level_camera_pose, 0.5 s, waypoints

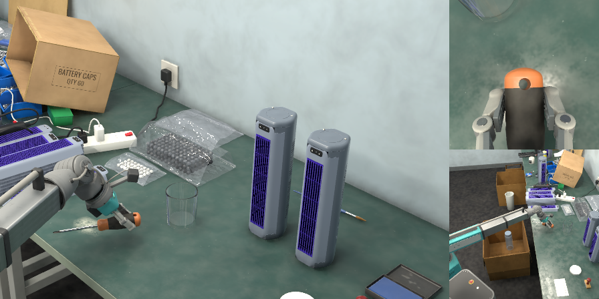R -189 937 1392, 57 78 24, 27 10 -96, 31. Camera 990, 2 47 88, 100 -4 0
R453734598557578524527510404031

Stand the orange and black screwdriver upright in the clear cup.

R453702598557579524527510404000
